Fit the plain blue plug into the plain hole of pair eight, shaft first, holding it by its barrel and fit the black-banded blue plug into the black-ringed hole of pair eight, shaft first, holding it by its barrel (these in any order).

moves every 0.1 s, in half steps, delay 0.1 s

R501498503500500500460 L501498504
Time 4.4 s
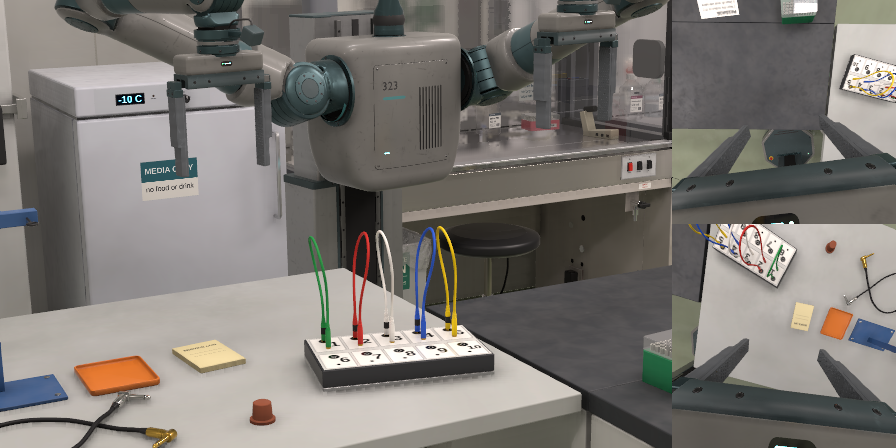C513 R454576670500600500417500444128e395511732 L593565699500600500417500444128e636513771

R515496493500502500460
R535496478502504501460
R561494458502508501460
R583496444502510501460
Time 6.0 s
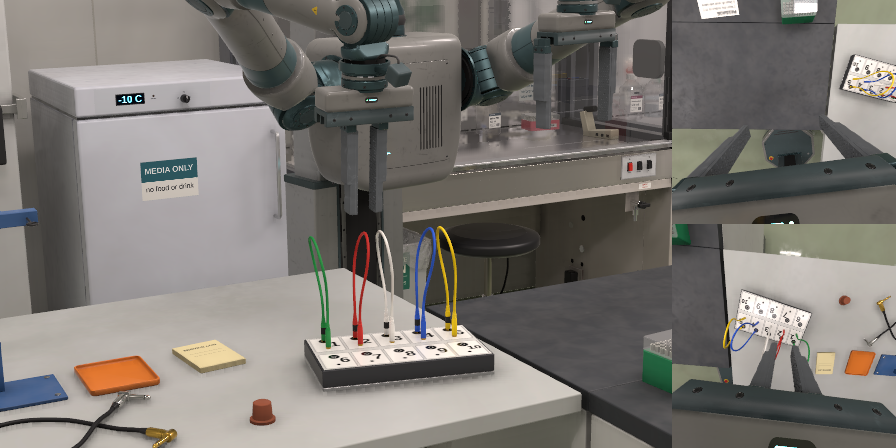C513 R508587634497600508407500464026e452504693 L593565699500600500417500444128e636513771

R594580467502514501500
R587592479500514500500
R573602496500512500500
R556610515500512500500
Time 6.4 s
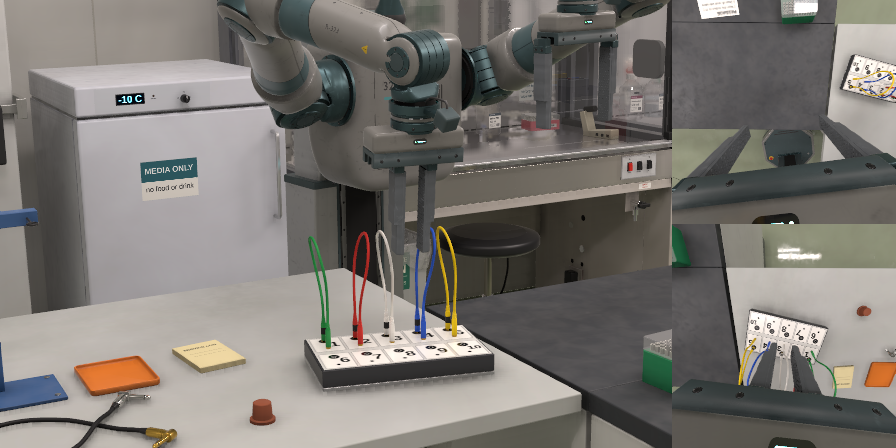C513 R524601628497599510404500472026e468513684 L593565699500600500417500444128e636512771

R538608530502512501500
R520598541502510501500
R507578541502508501500
R500556536
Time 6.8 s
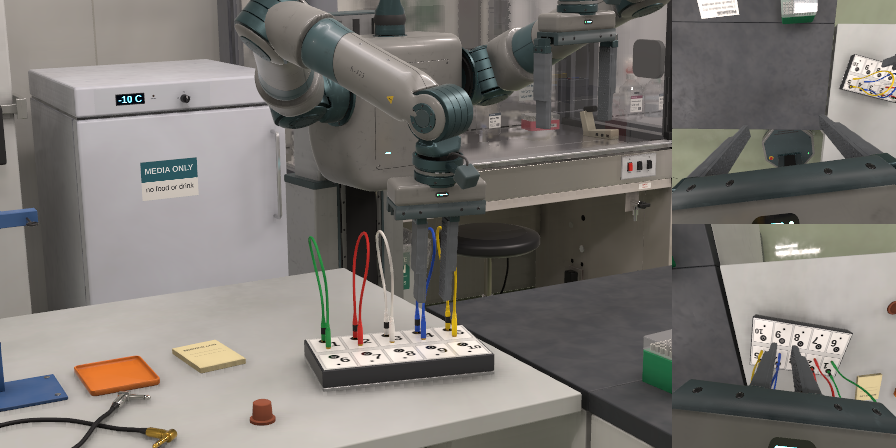C513 R530619632497599512403499478026e475521681 L593565699500600500417500444128e636512771

R497534527
hold
hold
hold
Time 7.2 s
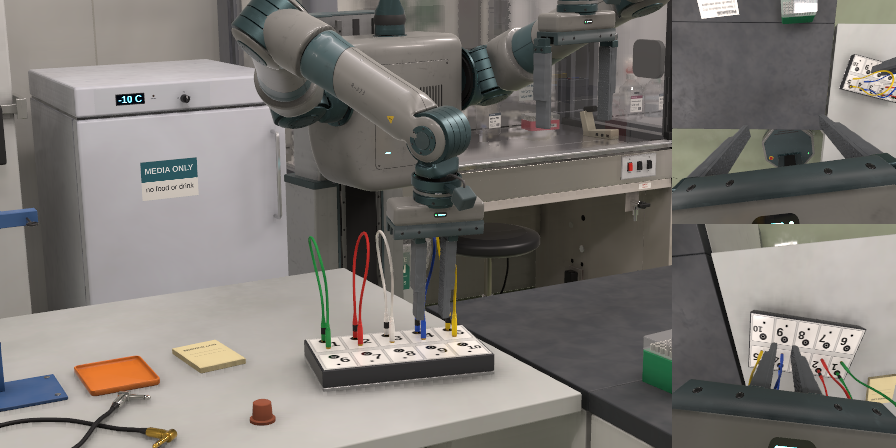C513 R530625636497599512402500479026e474523680 L593565699500600500417500444128e636512771

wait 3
R500496506
R500494506
hold
hold
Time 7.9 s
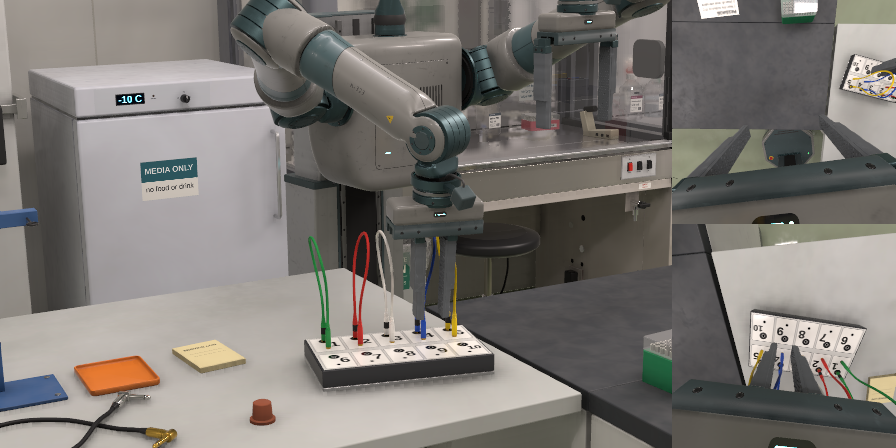C513 R530625636497599512402500479026e473522680 L593565699500600500417500444128e636512771

hold
R496516518
R493536533499500497500
R489546543
R490542541
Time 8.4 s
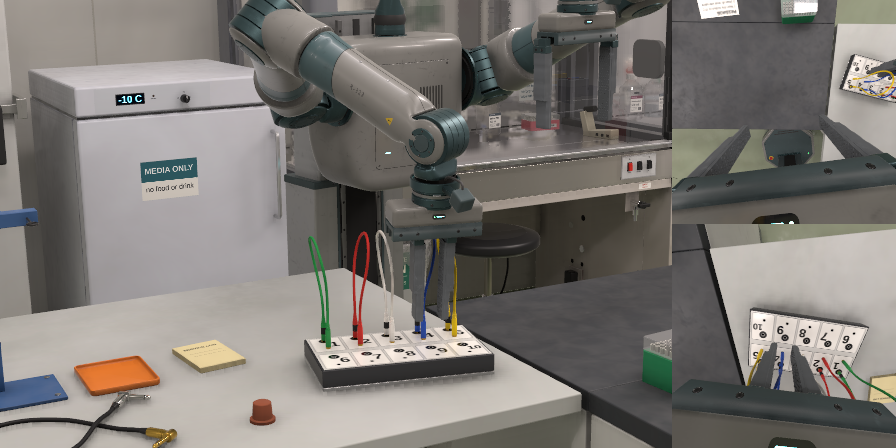C513 R529627638497599512402500479026e472522680 L593565699500600500417500444128e636512771

R493530533
R495522526
R498512518
R498506512
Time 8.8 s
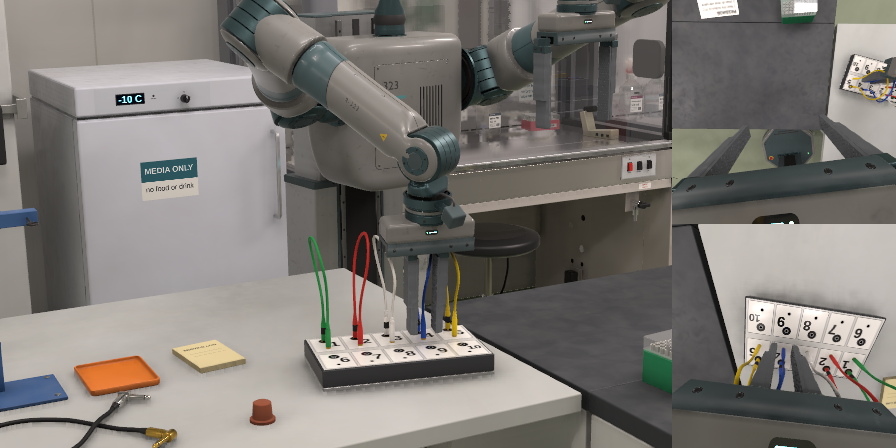C513 R528633644498599512402501479026e470523680 L593565699500600500417500444128e636512771

hold
hold
hold
R501498503500500500474
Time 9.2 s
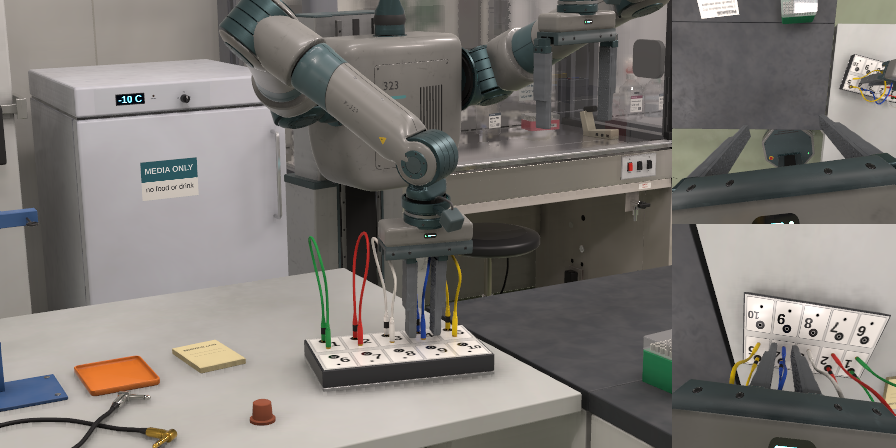C513 R527634645498599512402501479026e469523680 L593565699500600500417500444128e636512771

hold
hold
hold
R501492504
R501482504
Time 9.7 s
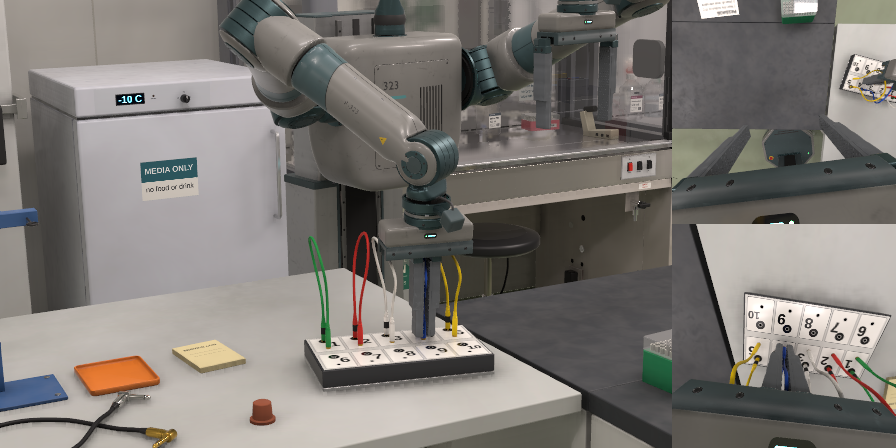C513 R528634645498599512402501479007e469523680 L593565699500600500417500444128e636512771

R501468503
R499458502
R499456502
R499460504
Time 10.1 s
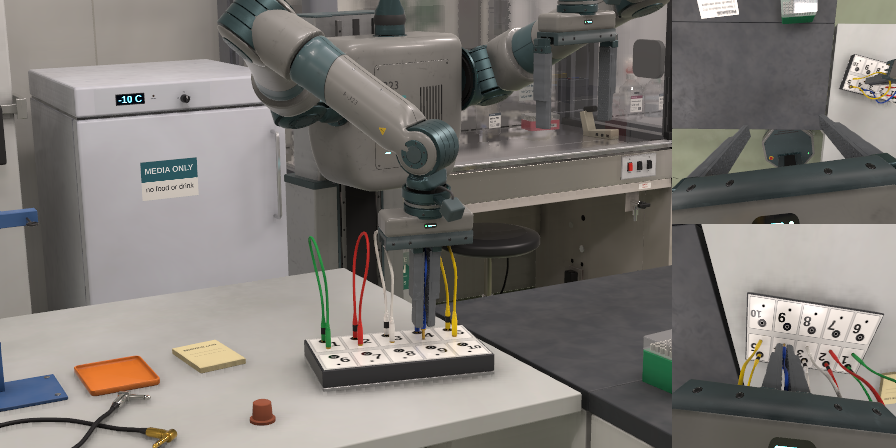C513 R528630645498599512402501479007e468521681 L593565699500600500417500444128e636512771

R502470494
R505480479
R507488456
R505492436
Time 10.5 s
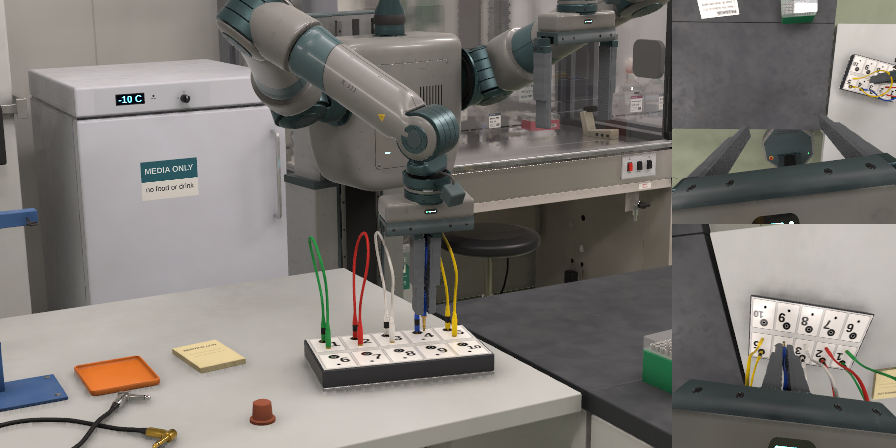C513 R528625643498599512402501479007e468519682 L593565699500600500417500444128e636512771

R496492425
R479498425
R466502438
R458506456
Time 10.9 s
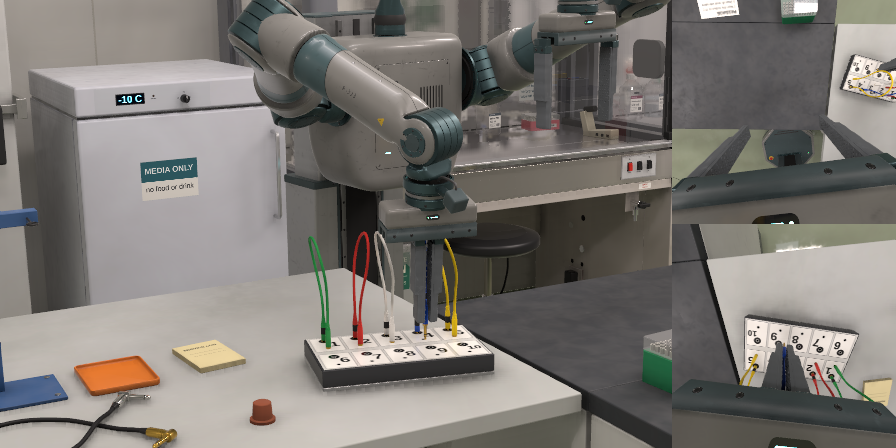C513 R527625630498599512402501479007e472524680 L593566699500600500417500444128e636512771

R460508474
R468506487
R480504495
hold
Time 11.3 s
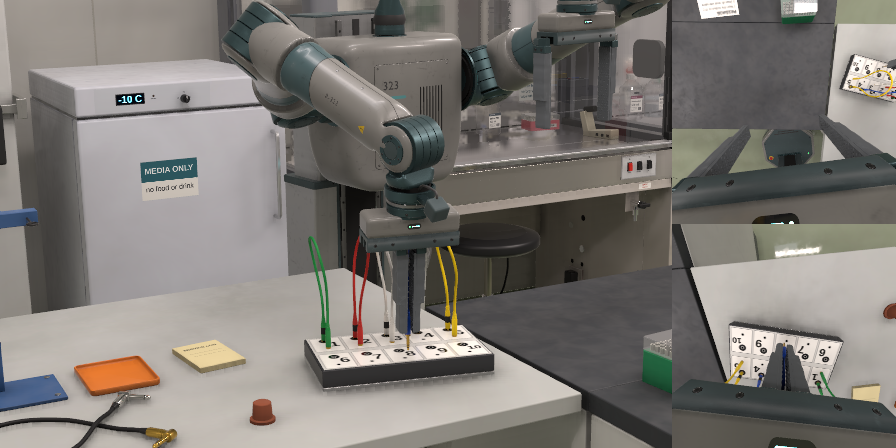C513 R520626625498599512402501479007e470528679 L593565699500600500417500444128e636512771

hold
hold
R499502504499500502500
R499508504
R499510504
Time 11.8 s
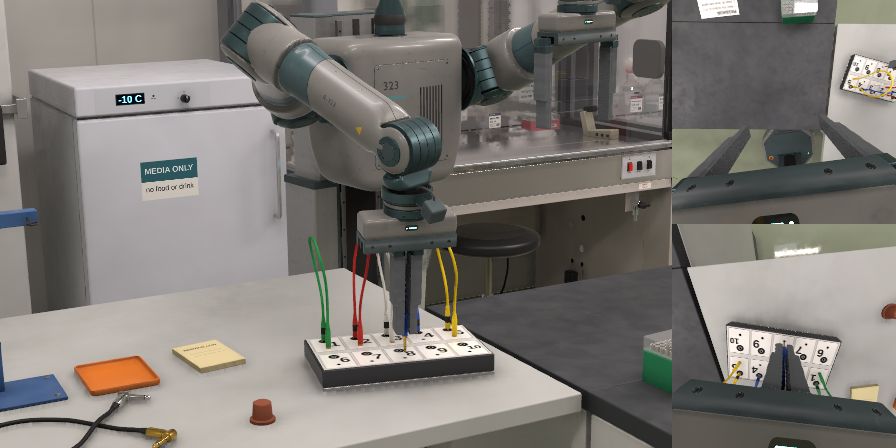C513 R520627625498599512402501479007e470528679 L593565699500600500417500444128e636512771

R501510503
R501510503
R501512503
hold
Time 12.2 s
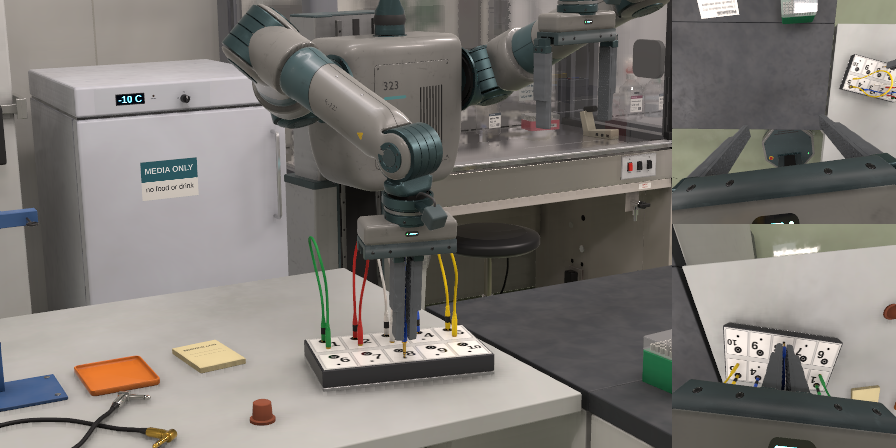C513 R519629625497599512402500479007e470529678 L593565699500600500417500444128e636512771

hold
hold
hold
R499506504e516506497
R499516504e520508496
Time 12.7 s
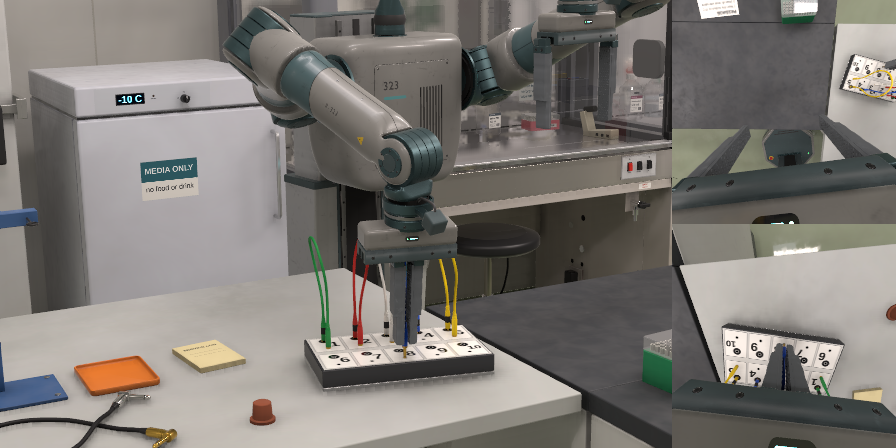C513 R520631625497599512402500479007e470530678 L593565699500600500417500444128e636512771

R499522504e525508496
R499518504e523508495
R499510504
hold
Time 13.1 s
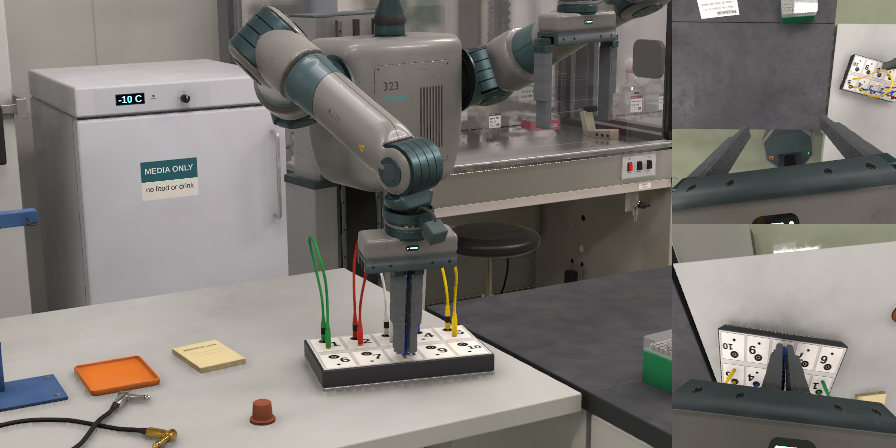C513 R520634625497599512402500479007e473530678 L593565699500600500417500444128e636512771

hold
R499498502
hold
hold
R499498504500500500519
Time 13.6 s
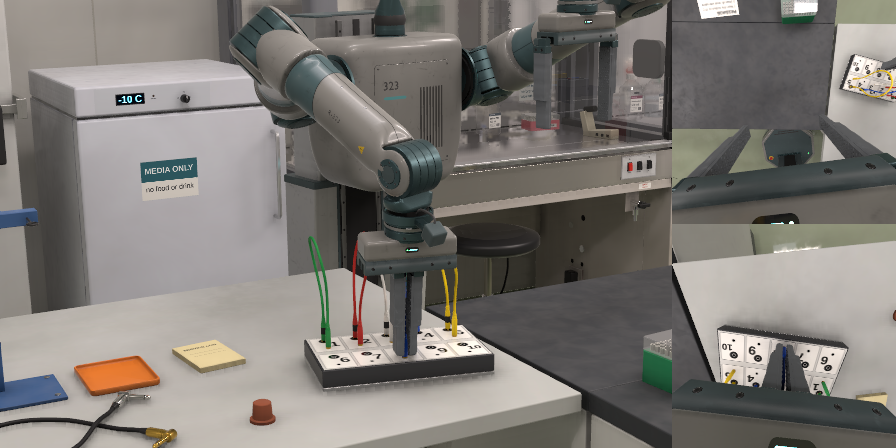C513 R520634625498599512402500479007e473530678 L593565699500600500417500444128e636512771

hold
hold
R501496503
R503492497
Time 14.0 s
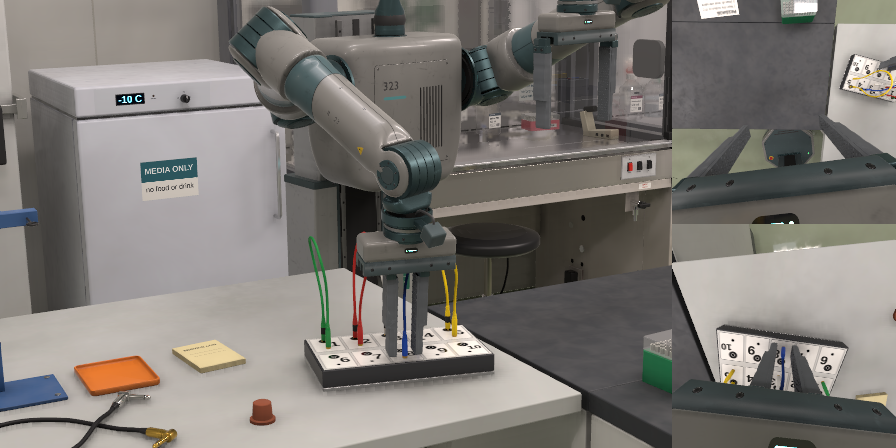C513 R519635625498599512402500479026e473530678 L593565699500600500417500444128e636512771

R507484486e526506498
R512472470496502501500e534500501
R523460459490500499500e534498501
R537450466486500497500e523498500
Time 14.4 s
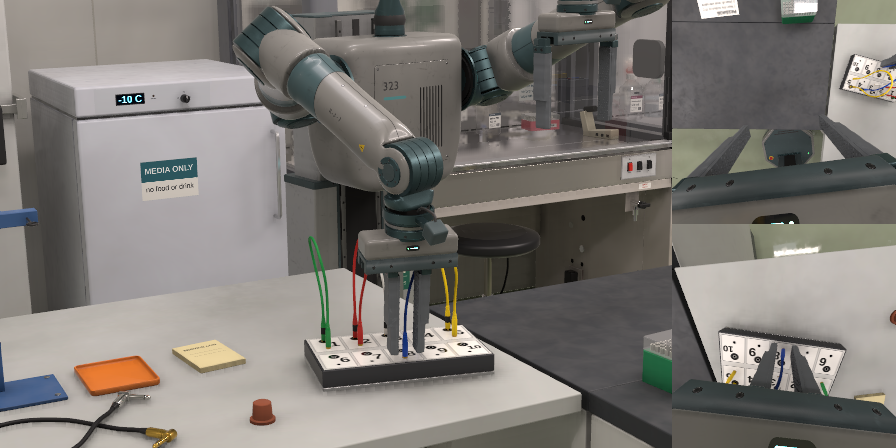C513 R520633623498599512402500479026e475530678 L593565699500600500417500444128e636512771

R552446490488500498500e520490505
R552454526
R541470565502500501500
R524488591510500501500
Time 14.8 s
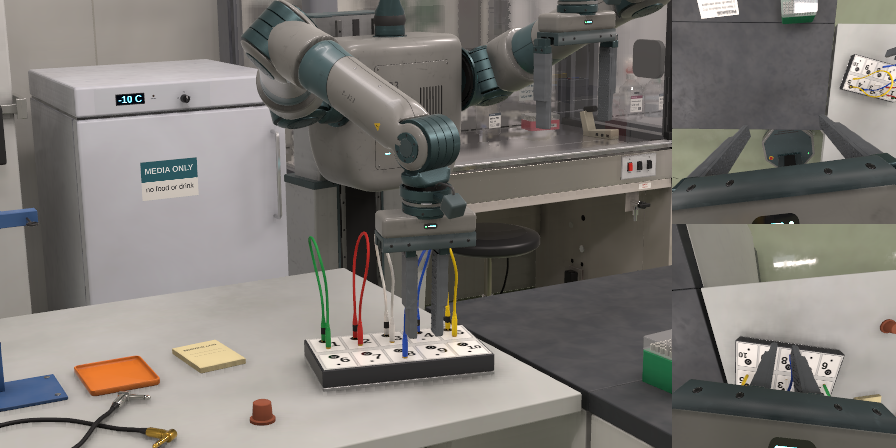C513 R527625620499600505402500479026e477527679 L593565699500600500417500444128e636513771

R505502603514500503500
R493510601514500503500
R486516590512500502500
R485516573
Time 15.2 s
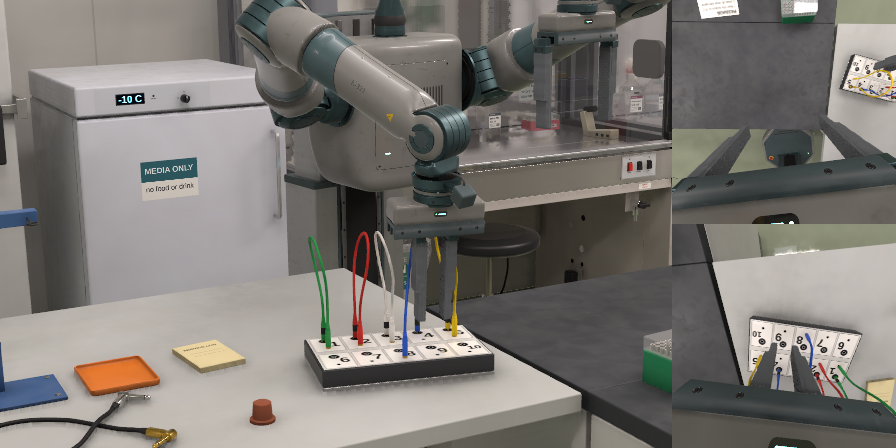C513 R530625635497599511402500479026e474521681 L593565699500600500417500444128e636513771

R487516555
R493510538
R497504522
hold
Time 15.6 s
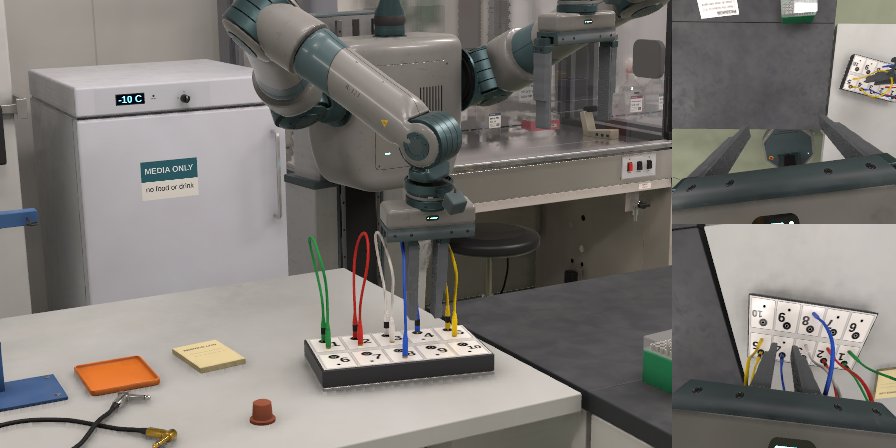C513 R528628645497599514402500479026e470520682 L593565699500600500417500444128e636513771

hold
hold
hold
hold
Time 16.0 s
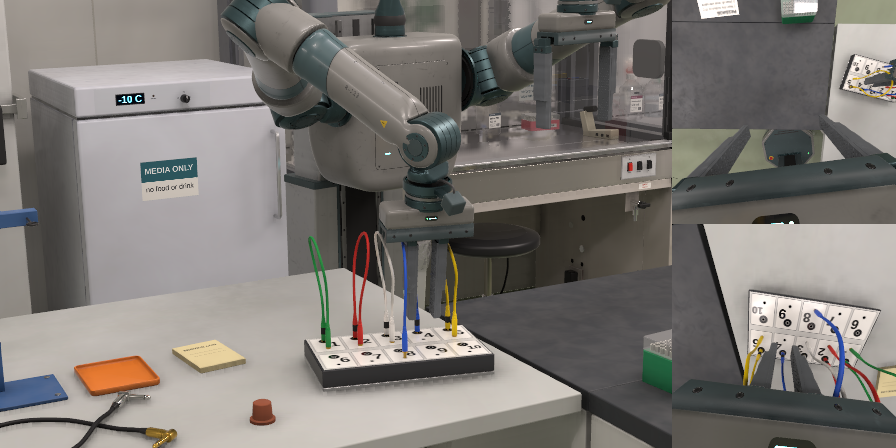C513 R527628646497599514402500479026e470519682 L593565699500600500417500444128e636513771

R497510514
R495522526
R492530535498500499500
R493528533
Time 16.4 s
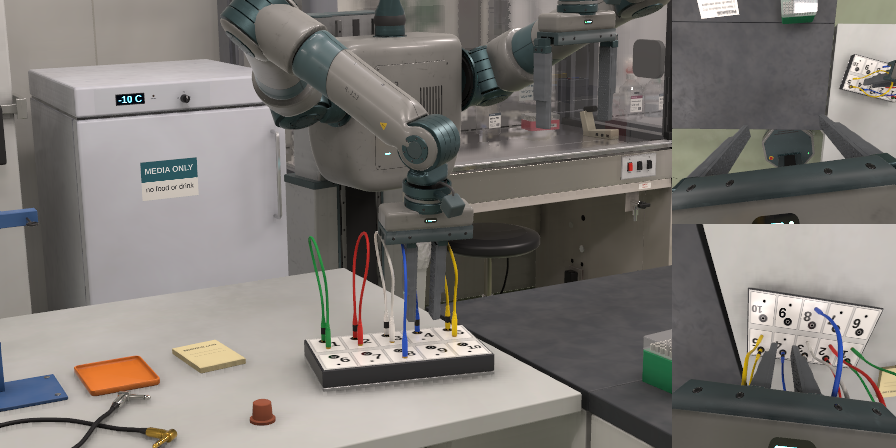C513 R527629647497599514402500479026e469520682 L593565699500600500417500444128e636513771

R495520528
R497512522
R497506516
hold
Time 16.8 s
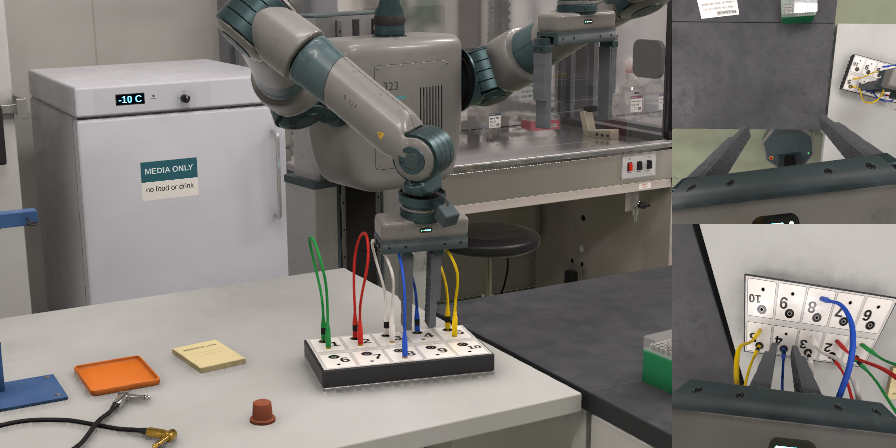C513 R526634652497599514402500479026e468520682 L593565699500600500417500444128e636513771

R498500506
hold
R501500503500500500474
R501498503
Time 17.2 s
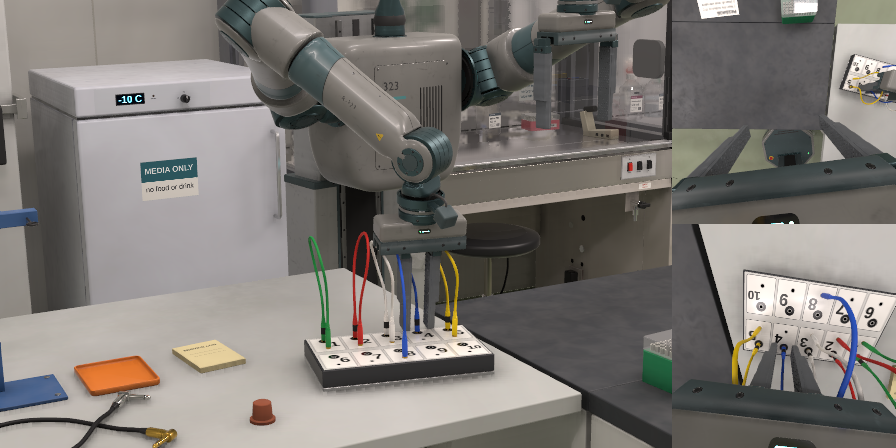C513 R526634653497599514402500479026e468520682 L593565699500600500417500444128e636513771

R501498503
hold
R499496502
R499486502
R499476502
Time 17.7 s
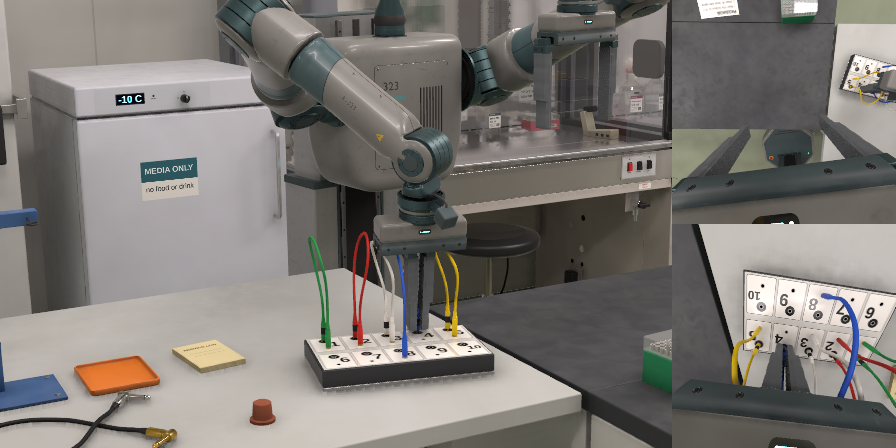C513 R526634653497599514402500479007e468520682 L593565699500600500417500444128e636513771

R501464504
R501456504
R501456504e490494503
R500462500e490504499
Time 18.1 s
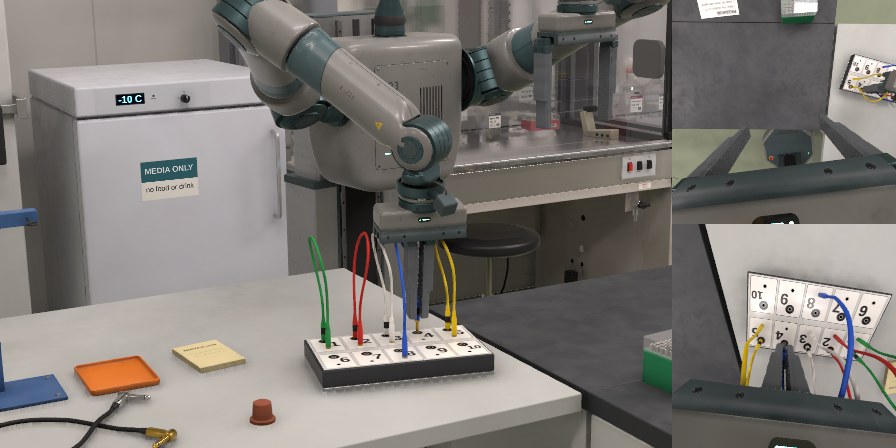C513 R526629653498599513402500479007e466517683 L593565699500600500417500444128e636513771

R503476484e498516493
R506486464
R509490444
R506492428
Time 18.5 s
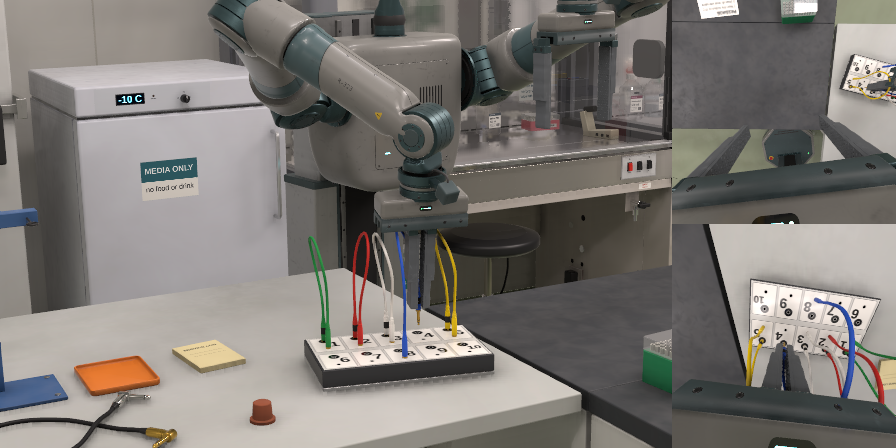C513 R526625649497599514402500479007e465518683 L593565699500600500417500444128e636513771

R491494421
R474500428
R459504446
R454508467
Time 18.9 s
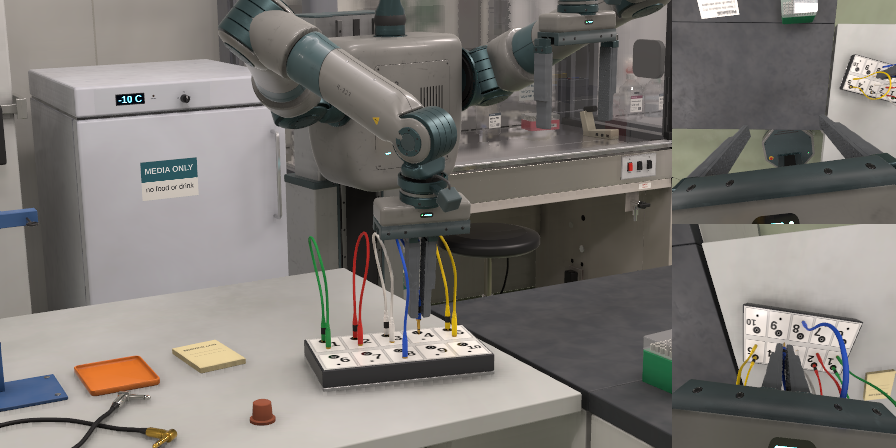C513 R525625636497599514402500479007e468523681 L594566699500600500417500444128e636513771

R460508486
R472506497
R485502499499498502500
hold
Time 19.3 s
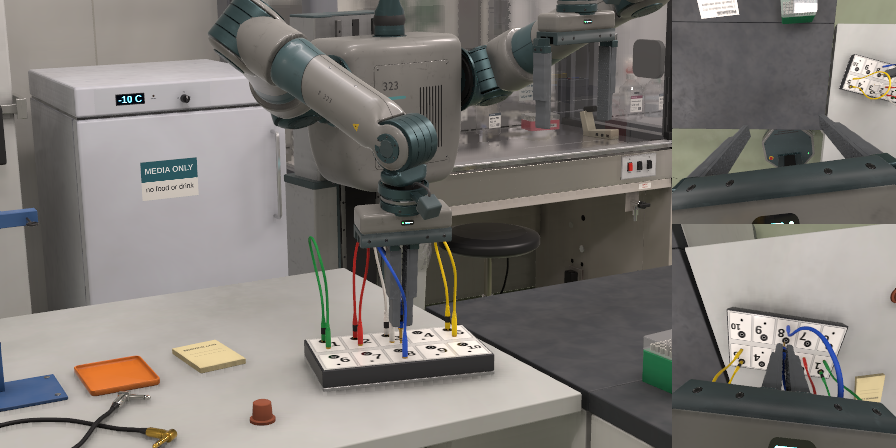C513 R518627633498599514402501479007e465525680 L593565699500600500417500444128e636512771

hold
hold
hold
R501502504
R500508506498502499500
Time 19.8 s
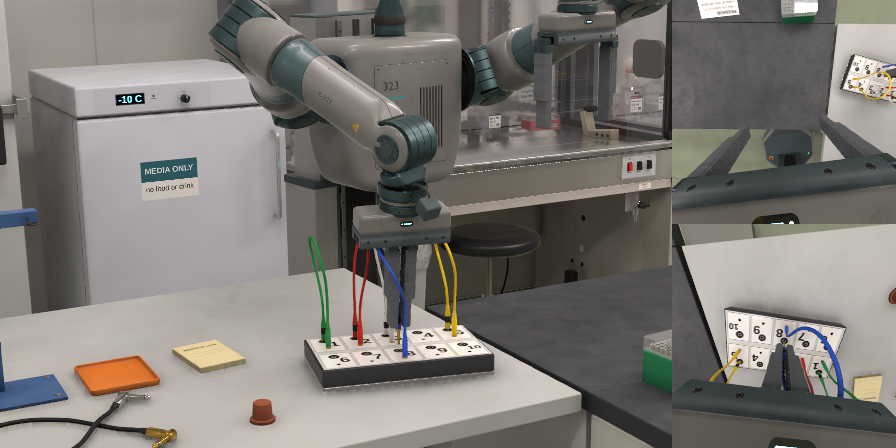C513 R518627633497599514402500479007e465525680 L593565699500600500417500444128e636513771

R500512506
R499512504
R499510502
R499510502
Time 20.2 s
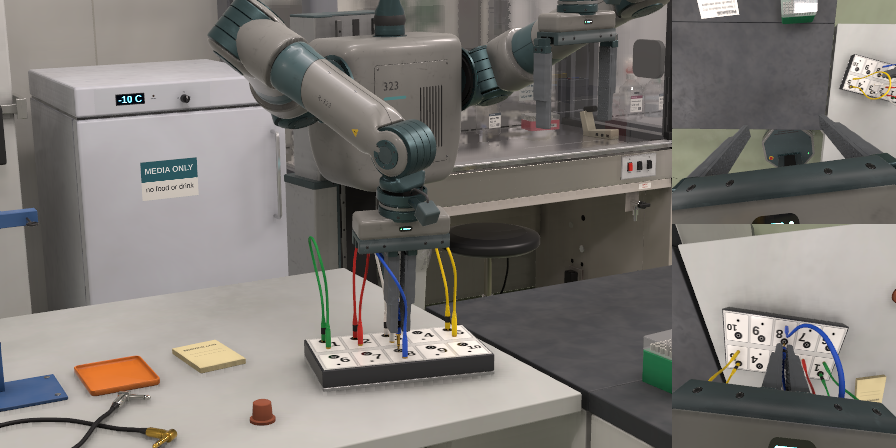C513 R518629633497599513402500479007e465526680 L593565699500600500417500444128e636513771

hold
R499504504
hold
R501498504502500501500
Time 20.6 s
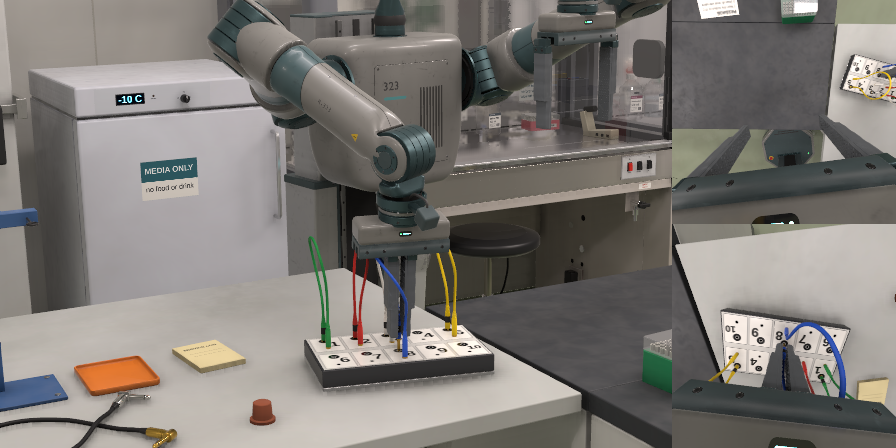C513 R518630633498599513402500479007e465527680 L593565699500600500417500444128e636513771

hold
hold
hold
R499506504
R499516504
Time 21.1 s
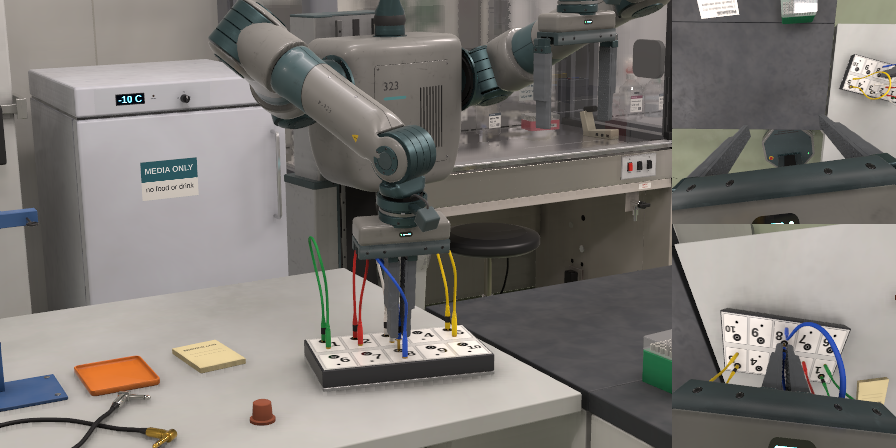C513 R518631633497599513402500480007e465527680 L593565699500600500417500444128e636513771

R499522504502498501500
R499520504
hold
R501504504
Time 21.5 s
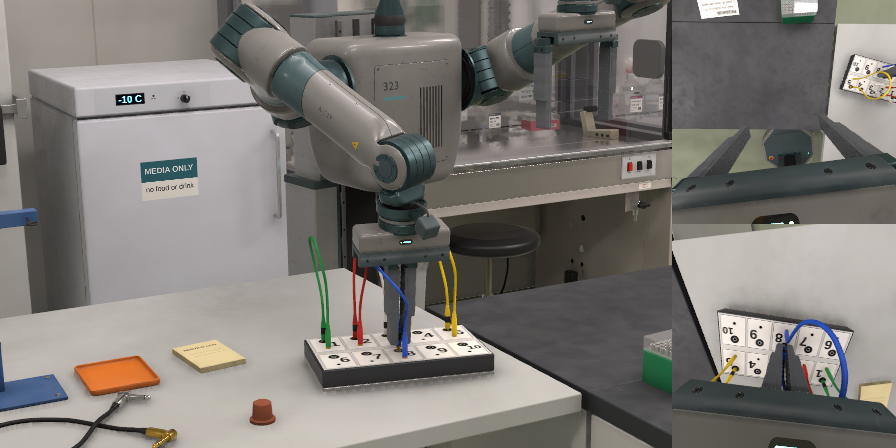C513 R518634633497599514402500479007e465529679 L593565699500600500417500444128e636513771

hold
hold
R499498504500500500511
hold
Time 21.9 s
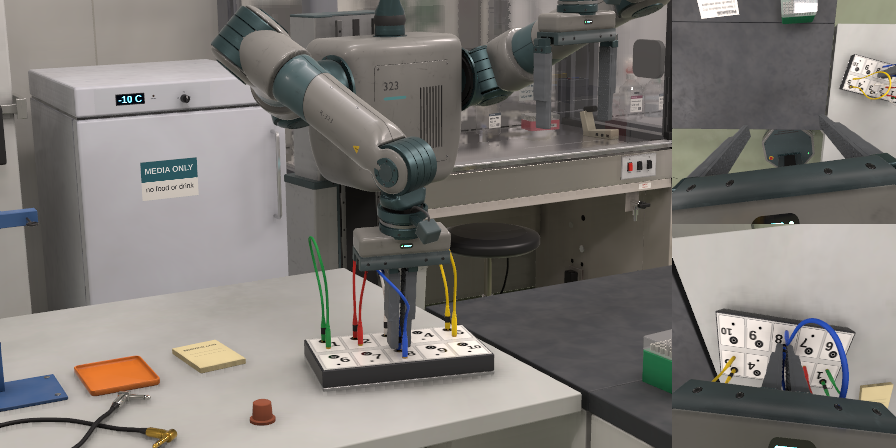C513 R518634633497599514402500479007e466529679 L593565699500600500417500444128e636513771

hold
R501496503
R503492503
R503484503498502499500
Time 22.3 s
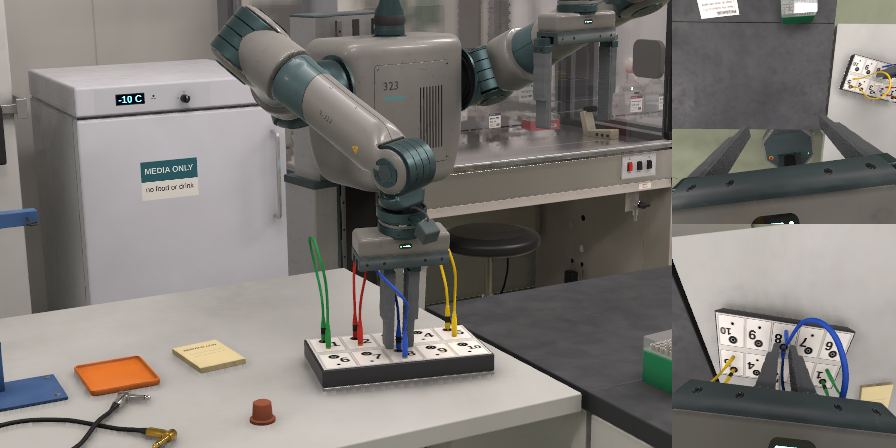C513 R518635633497599514402500479018e466529679 L593565699500600500417500444128e636513771

R504476501
R504466499
R504462499
R505458498
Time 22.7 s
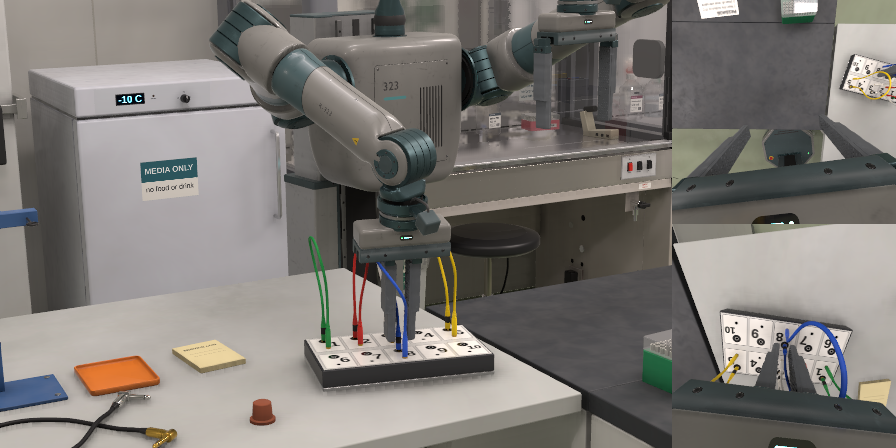C513 R518631633498599513402500480018e465528679 L593565699500600500417500444128e636513771

R503466499
R503476499
hold
hold
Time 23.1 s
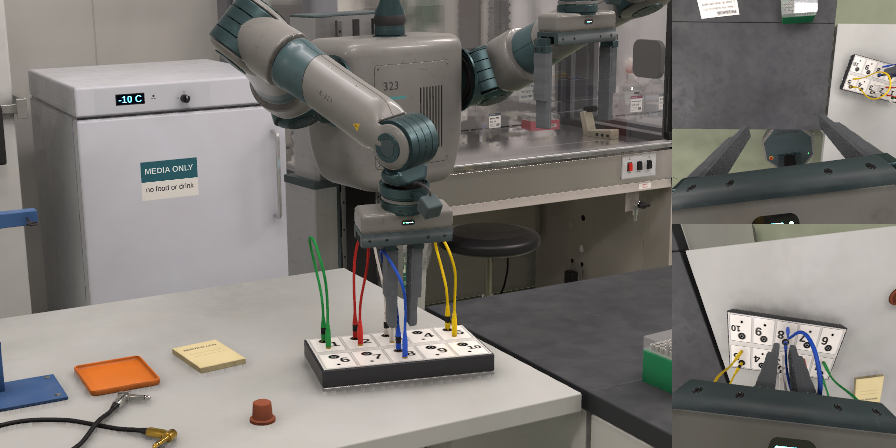C513 R519626632498599513402500479018e465525680 L593565699500600500417500444128e636513771

hold
R502482501499500502500
R505468498
R513456498499498502500
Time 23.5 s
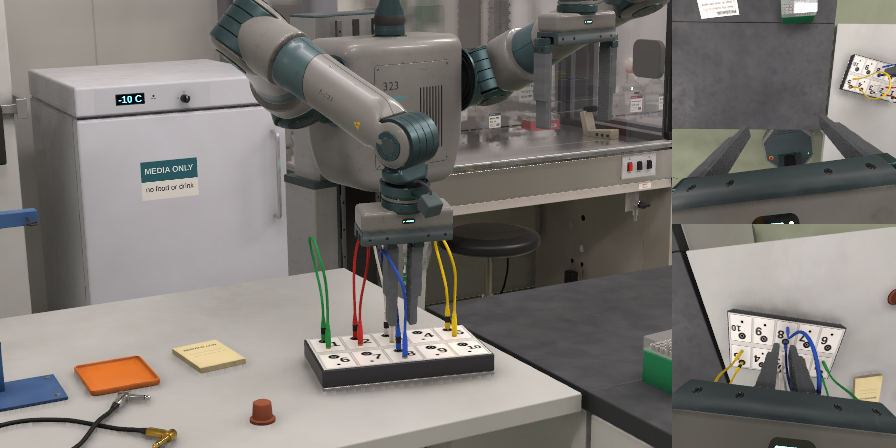C513 R519625632497599514402500479018e465525680 L593565699500600500417500444128e636513771

R519456500
R527460503
R531462502500500500500
R537460504
